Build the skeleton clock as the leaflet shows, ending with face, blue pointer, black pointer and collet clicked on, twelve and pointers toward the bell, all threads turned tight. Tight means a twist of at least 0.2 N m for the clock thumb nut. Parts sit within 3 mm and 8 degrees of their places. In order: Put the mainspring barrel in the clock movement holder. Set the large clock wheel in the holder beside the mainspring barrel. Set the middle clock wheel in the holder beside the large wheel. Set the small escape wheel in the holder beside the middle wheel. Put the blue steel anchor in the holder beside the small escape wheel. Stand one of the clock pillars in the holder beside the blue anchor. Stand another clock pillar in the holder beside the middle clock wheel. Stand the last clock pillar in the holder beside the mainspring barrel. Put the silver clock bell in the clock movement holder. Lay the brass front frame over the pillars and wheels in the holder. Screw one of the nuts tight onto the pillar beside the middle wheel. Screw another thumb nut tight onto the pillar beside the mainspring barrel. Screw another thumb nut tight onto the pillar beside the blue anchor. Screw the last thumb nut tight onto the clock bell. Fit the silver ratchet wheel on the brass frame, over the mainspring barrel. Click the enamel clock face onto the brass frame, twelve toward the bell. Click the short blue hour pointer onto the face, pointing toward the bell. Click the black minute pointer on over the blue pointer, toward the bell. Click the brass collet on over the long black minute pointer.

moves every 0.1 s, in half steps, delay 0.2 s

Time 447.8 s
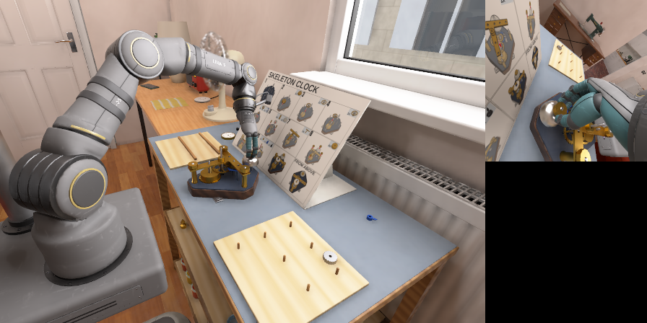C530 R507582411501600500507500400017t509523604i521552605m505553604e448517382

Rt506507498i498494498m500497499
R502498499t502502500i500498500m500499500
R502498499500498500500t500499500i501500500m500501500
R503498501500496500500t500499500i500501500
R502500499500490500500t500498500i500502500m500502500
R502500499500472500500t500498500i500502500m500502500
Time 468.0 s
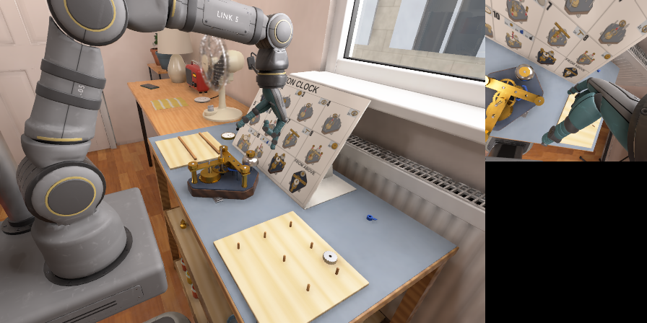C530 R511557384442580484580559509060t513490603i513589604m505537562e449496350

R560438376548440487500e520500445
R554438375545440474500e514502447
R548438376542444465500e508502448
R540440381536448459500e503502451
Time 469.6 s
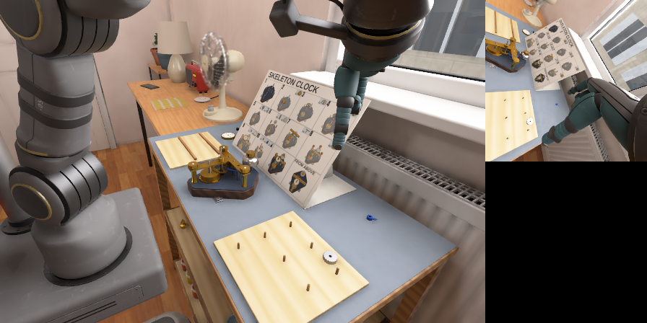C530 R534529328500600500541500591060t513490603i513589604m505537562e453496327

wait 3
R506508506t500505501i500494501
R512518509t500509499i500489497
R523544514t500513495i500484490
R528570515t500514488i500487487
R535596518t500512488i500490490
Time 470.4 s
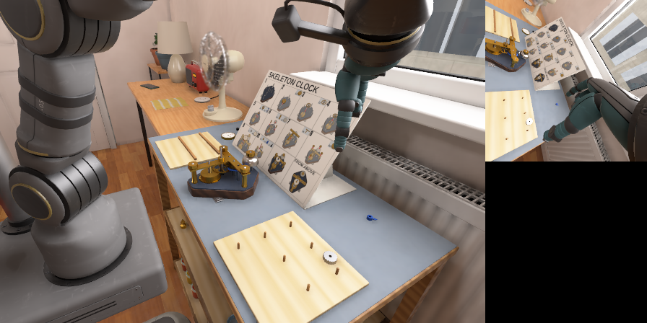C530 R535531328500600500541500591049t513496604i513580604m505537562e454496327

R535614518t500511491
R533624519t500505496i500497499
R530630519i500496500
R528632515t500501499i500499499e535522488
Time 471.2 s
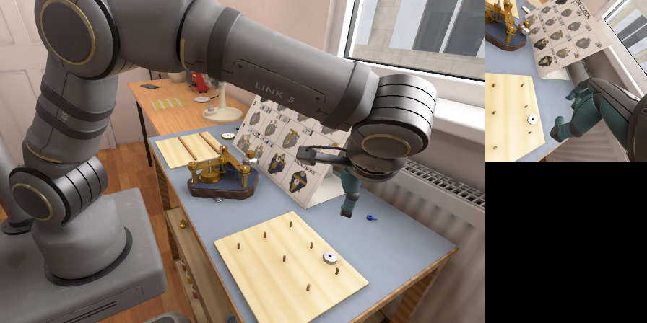C530 R545568334500600500541500591022t513515590i514563591m505537562e463501326

R508604505t500499500i500501500m500500501
R504582502t500498500m500500501
R501562502
R500544500
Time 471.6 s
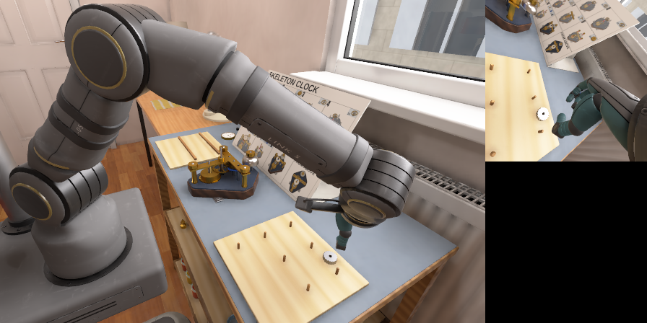C530 R547587335500600500541500591018t513518590i514560591m505537562e469506324

R500530500
R501518502
R501512502
hold
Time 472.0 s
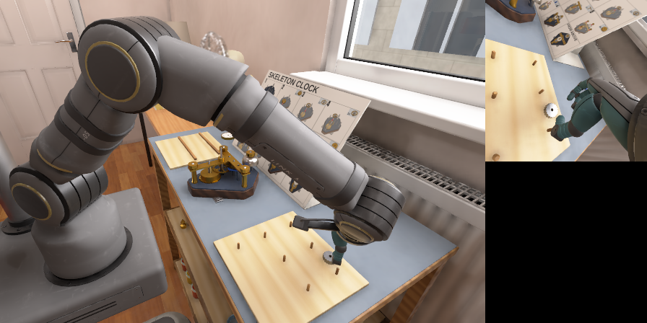C530 R547595335500600500541500591022t513515590i514564591m505537562e472509322

hold
R500500500
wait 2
R496510500
R493522500
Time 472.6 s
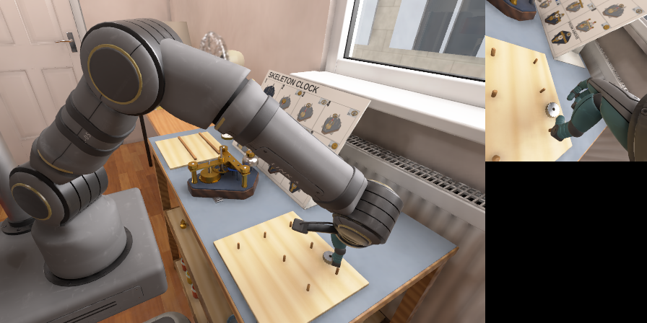C530 R547596335500600500541500591022t513515590i514564591m505537562e473510322

R491530501
R494532499
R497528499
R500522500
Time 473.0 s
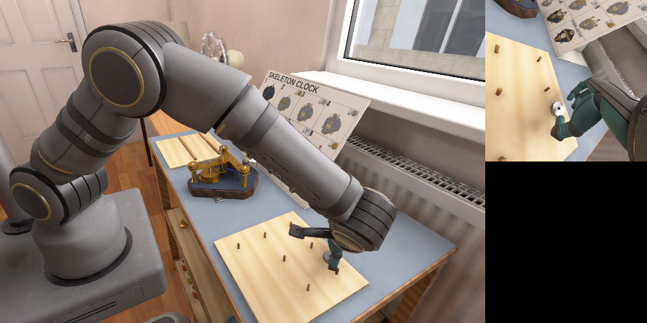C530 R546600335500600500541500591022t513515590i514564591m505537562e473510322

R500516500
R500510500
hold
hold
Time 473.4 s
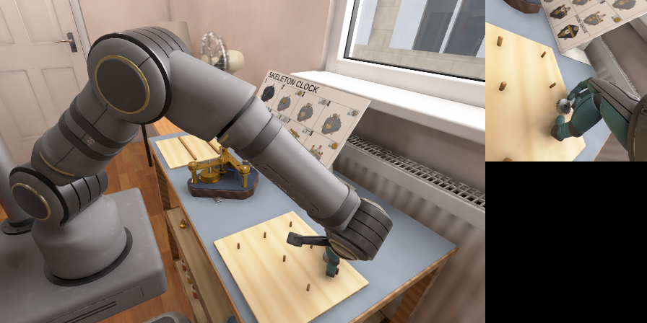C530 R546603335500600500541500591022t513515590i514564591m505537562e475512321

hold
R499500498
Ri500500501
hold
hold
R500500500t501504500i501495500
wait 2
Rt500503500i500495500
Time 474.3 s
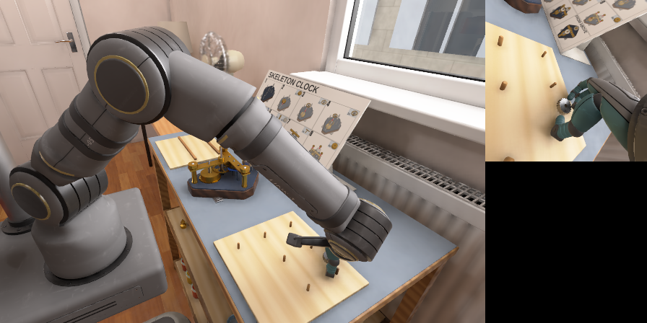C530 R546603335500600500541500591022t513516590i514564591m505537562e474512321

Ri500495500
Rt500502500
Rt500502500i500495500
Rt501503500i500501500
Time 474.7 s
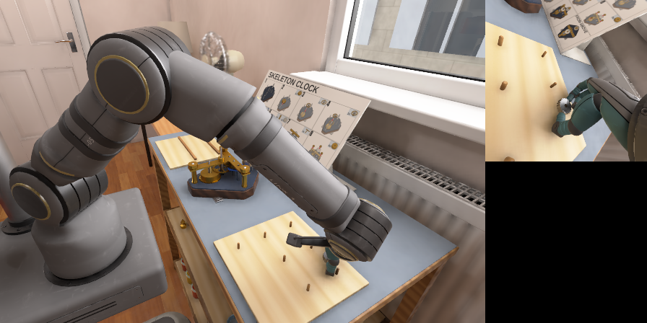C530 R546603335500600500541500591014t514520590i514558591m505537562e474512321

Rt500500499i500499500
Rt500501499i500497499m500500498
Rm500500497
Rt500502500
Rt500503500i500497499m500500497
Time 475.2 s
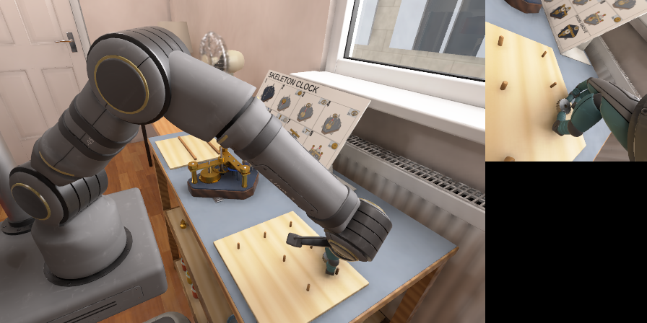C530 R546603335500600500541500591013t514521590i514556591m505537562e474512321

hold
Ri500496499m500500497
Rt500502499i500497499
R500498500
R500490500
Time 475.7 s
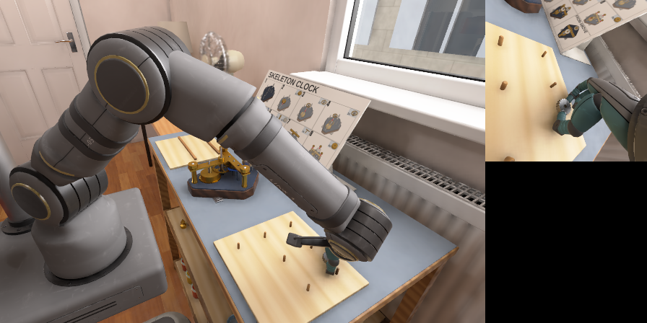C530 R546603335500600500541500591012t514522591i514555591m505537557e474512321

R498480501500498500500m500500501
R492466510500496500500
R479458520500492500500
R459450540500484500500
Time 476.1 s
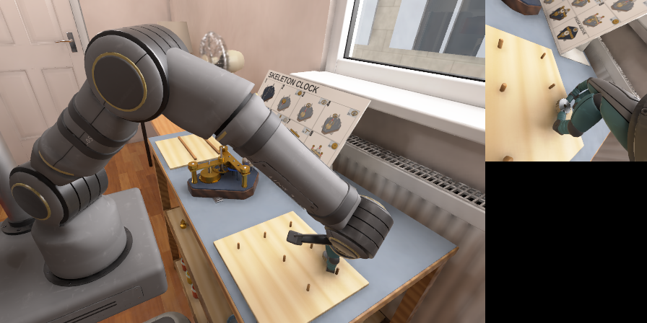C530 R545601335500600500540500591011t514522590i514555591m505537557e474511321

R440446558500476500500
R422448576500468500500
R413450587501464502500
R406458591501462502500
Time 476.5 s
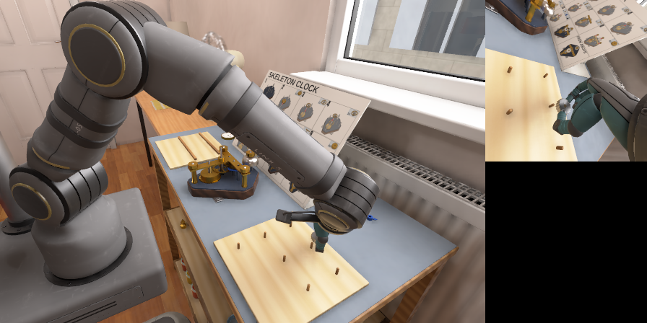C530 R538593342501600500532500595011t514522590i514555591m505537557e468506324

R402462593501462502500
R401466594499460503500
R400468597498460501500i501496499m500500499
R400470597500460500500
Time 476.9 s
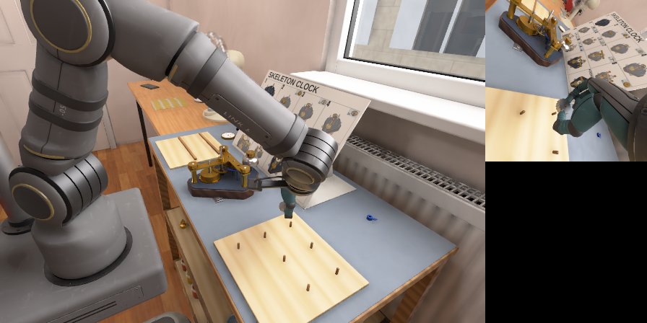C530 R523586357501600500511500599011t514522590i514555591m505537557e458499329

R400472597501460502500
R400476597501460502500m500500499
R400478597501460502500
R400482597501460502500
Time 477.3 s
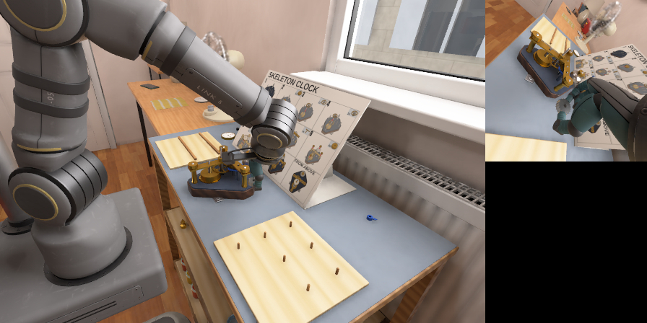C530 R506581373501600500488500599011t514522590i515555592m505537556e448494334

R401484594501460502500
R408488587501464502500i500497499m500500501
R418492577500468500500
R436500561500474500500
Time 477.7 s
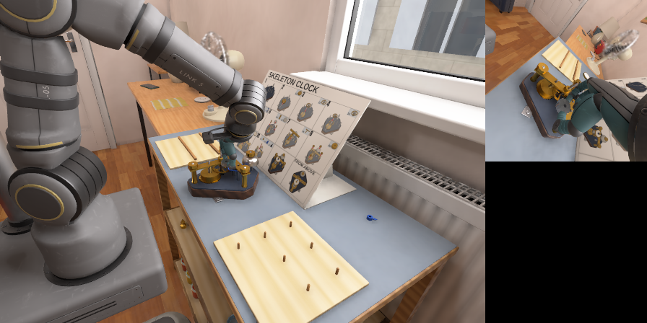C530 R490578389500600500466500594011t514522590i515555592m505537556e441492337

R455508545501482502500
R474516526501490502500
R488518512
R498516504
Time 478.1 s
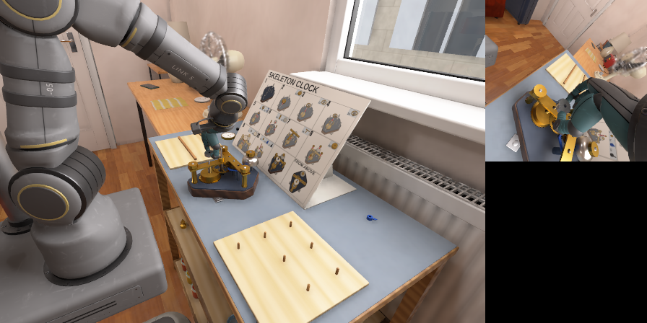C530 R480579399500600500453500588011t514522590i514555592m505537557e439492339

R500512500
R502508499
R502506499
hold
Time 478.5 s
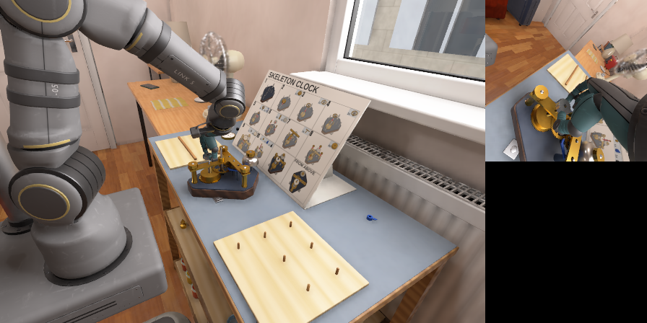C530 R479581400500600500452500588011t514522590i514555592m505537557e440492339

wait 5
R502498499
hold
hold
R503502501
R504504502
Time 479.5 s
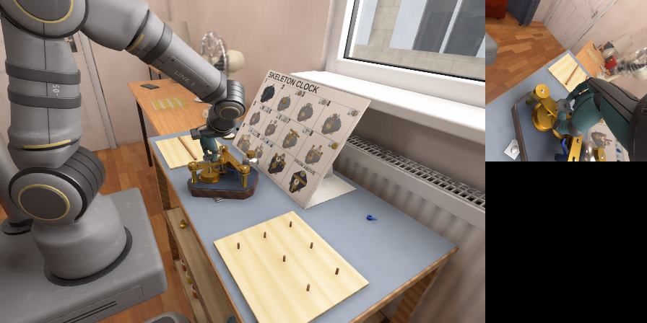C530 R479582400500600500452500588011t514522590i514555592m505537557e441493339

R504506502
R504506502
hold
R502504499
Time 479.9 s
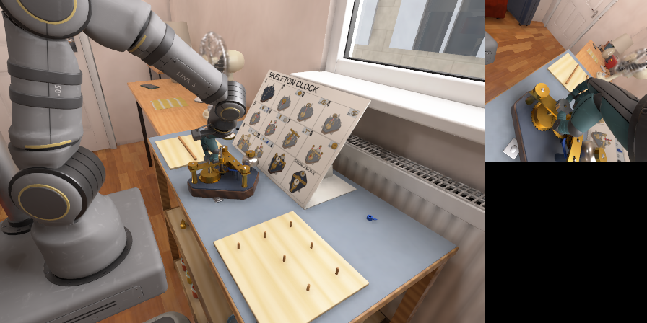C530 R479583400500600500452500588011t514522590i514555592m505537557e442493340

R502504499
R502506499
hold
R500504500
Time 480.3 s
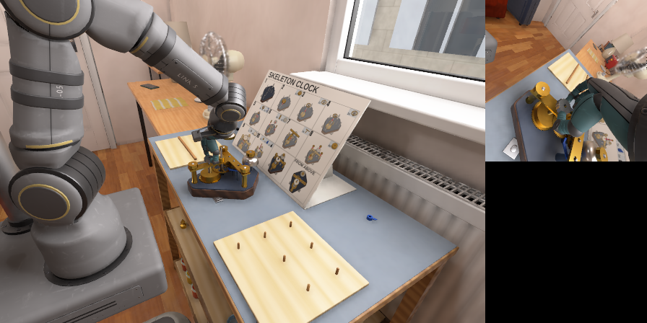C530 R479583400500600500452500588011t514522590i514555592m505537557e443493340

hold
hold
hold
R502502499
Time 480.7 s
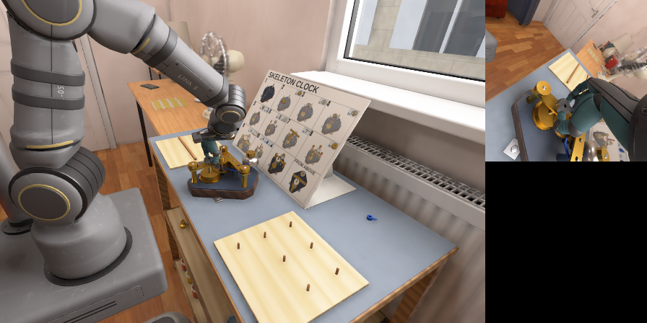C530 R479584400500600500452500588011t514522590i514555592m505537557e443493340

R502506499
R502510499
R502510499
hold
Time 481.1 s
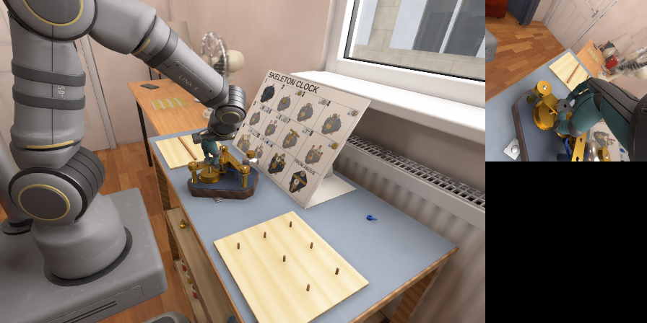C530 R479585400500600500452500588011t514522590i514555592m505537557e443493340

R500504500
hold
hold
hold
